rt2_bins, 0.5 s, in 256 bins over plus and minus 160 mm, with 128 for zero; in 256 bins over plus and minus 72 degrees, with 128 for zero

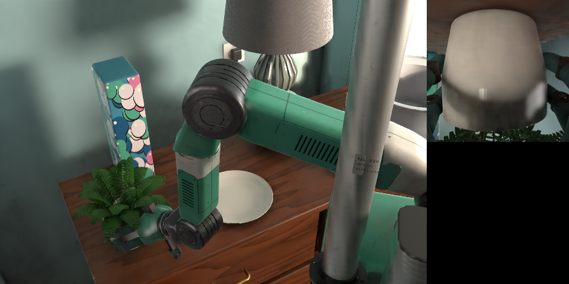R 103 632 57, 26 84 -48, -95 30 0, 88, tips 19 -55 147, 18 49 147, -18 52 147, -18 -59 147. Camera -549 175 854, 76 27 -60, 30 -95 -4

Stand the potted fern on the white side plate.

0 128 128 160 128 128 128 107 128 128 128 128 128 128 128 128 128 128 128 128
